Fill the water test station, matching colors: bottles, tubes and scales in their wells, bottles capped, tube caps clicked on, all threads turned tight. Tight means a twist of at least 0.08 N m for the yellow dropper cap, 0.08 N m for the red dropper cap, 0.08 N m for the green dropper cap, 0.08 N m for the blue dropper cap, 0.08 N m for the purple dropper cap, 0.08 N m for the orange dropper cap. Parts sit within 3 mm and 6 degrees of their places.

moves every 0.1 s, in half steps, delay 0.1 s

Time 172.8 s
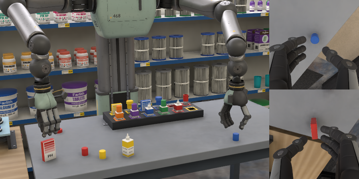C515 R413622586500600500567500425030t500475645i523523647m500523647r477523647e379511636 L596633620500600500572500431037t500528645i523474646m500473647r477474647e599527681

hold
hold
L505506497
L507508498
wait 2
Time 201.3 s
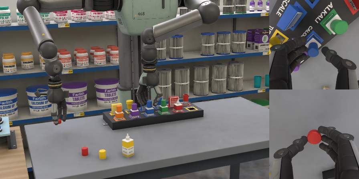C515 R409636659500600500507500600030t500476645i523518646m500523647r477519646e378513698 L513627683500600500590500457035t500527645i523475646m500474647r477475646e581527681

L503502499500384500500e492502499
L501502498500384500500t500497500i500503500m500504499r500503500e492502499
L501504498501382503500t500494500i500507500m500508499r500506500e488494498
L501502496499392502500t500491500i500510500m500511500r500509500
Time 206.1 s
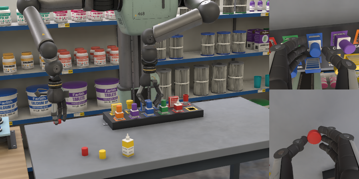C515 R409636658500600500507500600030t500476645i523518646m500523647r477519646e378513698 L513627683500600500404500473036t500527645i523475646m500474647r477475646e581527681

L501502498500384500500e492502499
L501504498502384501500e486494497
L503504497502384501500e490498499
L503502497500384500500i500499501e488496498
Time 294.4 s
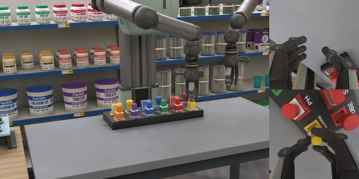C515 R563627701500600500540500592017t500487643i523502642m500522648r477502642e510529659 L616616726500600500456500410036t500528645i523474647m500474647r477475647e659511772

R498504499502618501500e508502507
R498504499500618500500t500517493e505502504
R497504503500618500500e509498505
R498504506503620499500t500515494i500504502m500473489e510500508
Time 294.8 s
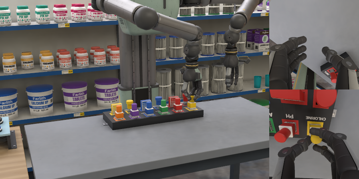C515 R563627701500600500593500537016t500487643i523499640m500522649r477502642e510529659 L616616726500600500456500410036t500528645i523474647m500474647r477475647e659511772

R500504500502612501500t500514494i500505503m500478492r500501501e508502507
R502506501502594501500t500512495m500477491r500502501e510500508
R504504499500572500500t500510496i500509504m500479492r500503501
R505504497501538498500t500509497i500511505m500480493
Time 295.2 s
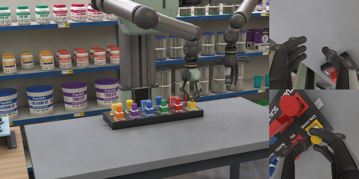C515 R563627702500600500591500458017t500487644i523501642m500521649r477504643e510529659 L616616726500600500456500410036t500528645i523474647m500474647r477475647e659511772

Rt500508497i500506502m500481493r500503501
R501504496500502500500t500508497m500478492
R501504496r500502501
Rt500510496i500499500r500501501
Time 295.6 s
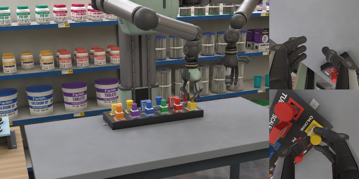C515 R563627702500600500589500454017t500485645i523507644m500520648r477506644e509530659 L616616726500600500456500410036t500528645i523474647m500474647r477475647e659511772

Rt500506498m500487496
Rt500502500i500500501m500498500r500499500
R501502496t500500499i500501500m500501500r500500499
Rt500500499i500502500m500501500
R499502497t500499500m500501500r500502500
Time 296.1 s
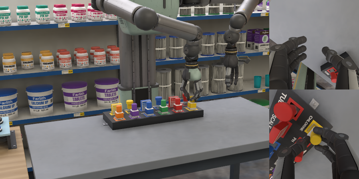C515 R563627702500600500589500454021t500483645i523508644m500522649r477507643e510530659 L616616726500600500456500410036t500528645i523474647m500474647r477475647e659511772

Rt500499500i500502500m500501499r500502500
R499502497500490500500t500496500i500505500m500504499r500505500
R499504496500466500500t500492500i500511501m500506498r500511502
R501504496500438500500t500490500i500515502r500515503e517476506
R501504498500416500500m500502499r500513503
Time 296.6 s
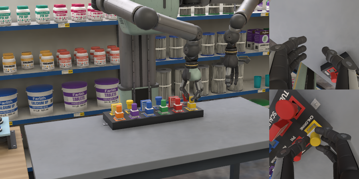C515 R563627702500600500593500464027t500480645i523512644m500525648r477511644e510529659 L616616726500600500456500410036t500528645i523474647m500474647r477475647e659511772

R501502498500404500500i500508501m500499499r500509501
R501502498500400500500t500498500m500498500e526462511
R499504496500400500500r500503500
R499504497500400500500i500501500e514490509
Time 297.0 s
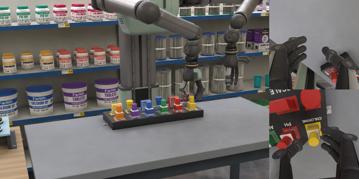C515 R564627702500600500591500541036t500473645i523524646m500526647r477524646e514520659 L616616726500600500456500410036t500528645i523474647m500474647r477475647e659511772

R501502498500402500500e506508506
R499502496500400500500e508504507
R499502496500402500500t500503500i500498501m500497500r500498501e510500508
R499504497500402500500t500507500i500494501m500493500r500494501e510498508
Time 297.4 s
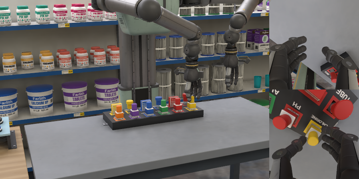C515 R564627702500600500546500589035t500473645i523525646m500526647r477525646e513521659 L616616726500600500456500410036t500528645i523474647m500474647r477475647e659511772

R499504497500406500500t500510500i500491500m500490500r500491500e512494508
R499502497498420499500t500511500i500489500m500488500r500489500e508504507
R501502498500452500500t500505500i500494500m500494500r500494500
R499504496500506500500t500500499i500495500m500499500r500494500
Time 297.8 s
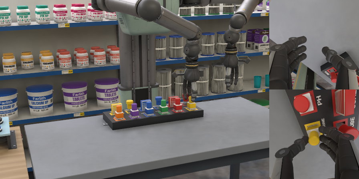C515 R564627702500600500478500598021t500480645i523517647m500518647r477518647e513521659 L616616726500600500456500410036t500528645i523474647m500474647r477475647e659511772

R500504494500554500500t500508496i500497498m500494497r500497498
R499504496500584500500t500519492i500493496m500488495r500493496e501518504
R497504495500596500500t500527487i500489494m500483493r500489494
R497504497502598501500m500482493r500491496e495524503
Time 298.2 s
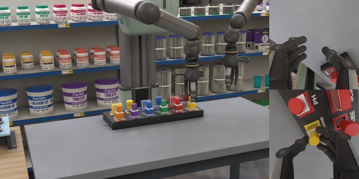C515 R564627701500600500509500600019t500482644i523512645m500519647r477512645e512524659 L616616726500600500456500410036t500528645i523474647m500474647r477475647e659511772

R497504501503598499500t500519491i500495499m500480493r500495499e499520504
R499502504501600498500t500520490m500477491r500498500e508504507
R499502504502600501500m500475491e510500508
R498502506502600501500t500518491m500475490e506506506
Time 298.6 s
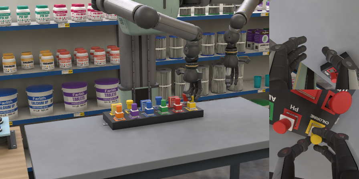C515 R563628701500600499574500567015t500488643i523504642m500521648r477504642e510528659 L616616726500600500456500410036t500528645i523474647m500474647r477475647e659511772

R500502506503602499500i500502501m500474490e507498504
R501504503501602498500t500517492i500503502m500472489e508502507
R502504501502598501500
R504504499502582501500e510500508
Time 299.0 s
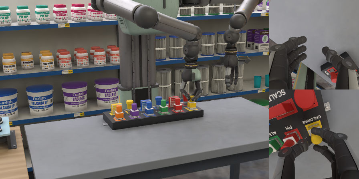C515 R563628701500600499600500497015t500489642i523502642m500522648r477503642e510528659 L616616726500600500456500410036t500528645i523474647m500474647r477475647e659511772

R506504500501562498500t500514493i500507502e515488507
R506504500501532498500t500514493i500509503m500474489r500501500
R504502499502512501500t500513494m500475491
Ri500501500m500474489
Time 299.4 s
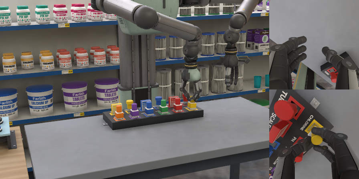C515 R563628702500600500589500455017t500488643i523505643m500522648r477503642e510529659 L616616726500600500456500410036t500528645i523474647m500474647r477475647e659511772

Rt500515493i500496498r500499500
Rt500510496i500497499m500484495r500499500
R503504499t500502499i500501500m500497499r500499500
R503504499500498500500t500499500i500503501m500501500r500501500
R503504499500492500500r500502500
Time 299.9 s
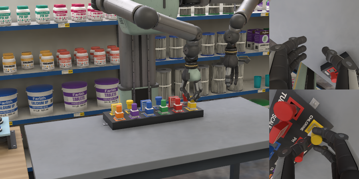C515 R563628702500600500588500453018t500487643i523505643m500523648r477503642e510529659 L616616726500600500456500410036t500528645i523474647m500474647r477475647e659511772

R503504499500488500500t500499500i500503501m500501500
R501504498501486498500i500503501m500501500r500503501
R501504498501486498500t500497500i500505501m500504500r500505501
R499504496500488500500t500491500i500512501m500505499r500513502
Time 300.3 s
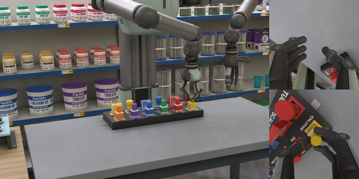C515 R563628702500600500592500461022t500485644i523509644m500524648r477506642e510528659 L616616726500600500456500410036t500528645i523474647m500474647r477475647e659511772

R499498496500490500500t500486501i500514502r500516503
R499488497500494500500t500489501i500512502m500501499r500515503
R493472496t500497501i500504501m500496499r500507502
R483456488t500498500i500504500m500499499r500506501e496464488
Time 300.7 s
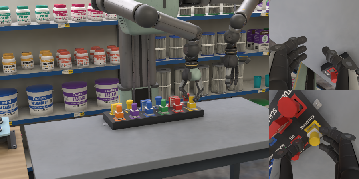C515 R563626702500600500594500467036t500475644i523521646m500528648r477519645e510527659 L616616726500600500456500410036t500528645i523474647m500474647r477475647e659511772

R461452478t500495500i500507500m500503499r500507501e486438478
R428464463502502501500t500491500i500510500m500508499r500510500e457442464
R402480452502504501500t500489501i500512501m500511500r500512501e425462454
R389490446502506501500t500488500i500512500m500512500r500512500
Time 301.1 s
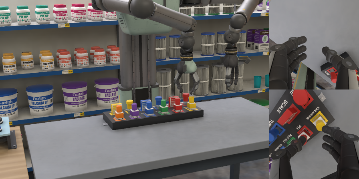C515 R555617698500600500594500466041t500470645i523528646m500529647r477527646e503517652 L617616726500600500456500410036t500528645i523474647m500474647r477475647e659511772

R388494443500506500500t500488500i500512500m500511500r500512500
R390496444499504502500m500507500
R391498448499504502500e394482477
R391498447500506500500e382478486
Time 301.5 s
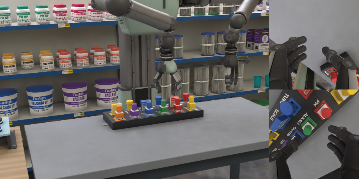C515 R527614685500600500593500462067t500457645i523541647m500542647r477541646e471512641 L616616726500600500456500410036t500528645i523474647m500474647r477475647e659511772

R391496447500506500500e375474494
R389496446501506503500
R386496443501506503500
R388498445
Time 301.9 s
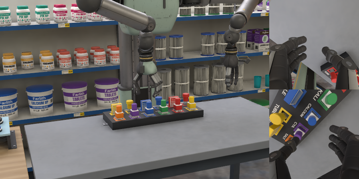C515 R506613675500600500591500458069t500456645i523543646m500543647r477542646e449509641 L616616726500600500456500410036t500528645i523474647m500474647r477475647e659511773

R388496445500504500500
R393498447500506500500
R401498450499506502500
R413498456
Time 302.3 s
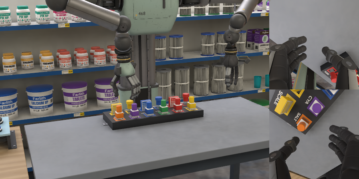C515 R478611663501600500589500455069t500456645i523543646m500543647r477542646e412506655 L616616726500600500456500410036t500528645i523474647m500474647r477475647e659511773

R435500468
R456500475
R475502485
R490504492
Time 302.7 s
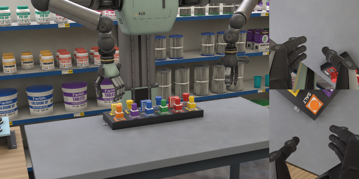C515 R466610657500600500589500454069t500456645i523543646m500543647r477542646e403507662 L616616726500600500456500410036t500528645i523474647m500474647r477475647e659511772

hold
R501502496500502500500
hold
hold
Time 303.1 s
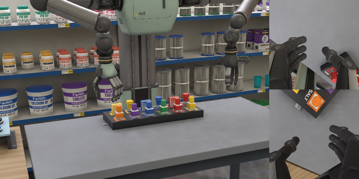C515 R465610656500600500589500454069t500456645i523543646m500543647r477542646e402507663 L616616726500600500456500410036t500528645i523474647m500474647r477475647e659511772

hold
hold
R501504496
hold
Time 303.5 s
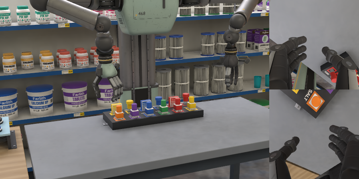C515 R465610656500600500588500453069t500456645i523543646m500543647r477542646e402507663 L616616726500600500456500410036t500528645i523474647m500474647r477475647e659511772

R499504496
hold
hold
hold
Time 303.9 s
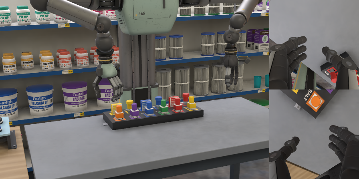C515 R465610656500600500588500453069t500456645i523543646m500543647r477542646e402507663 L616616726500600500456500410036t500528645i523474647m500474647r477475647e659511772

done
